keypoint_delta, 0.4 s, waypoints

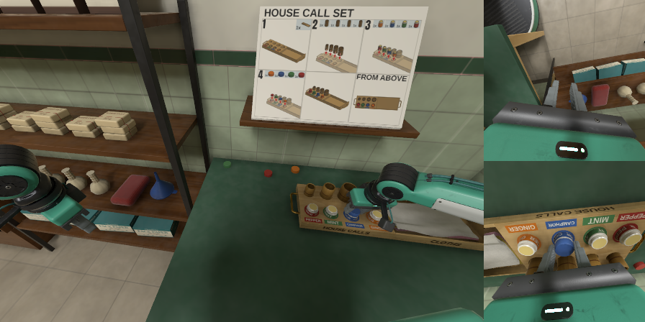R 381 529 372, 1 96 27, -100 -1 5, 37. L -389 416 250, -1 99 13, -88 -7 47, 24. Base. Head -8 40. Camera 1416, 0 64 77, 100 0 0

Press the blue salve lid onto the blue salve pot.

R500513501489501498508501497 L500500501500500499500500499 B500500500
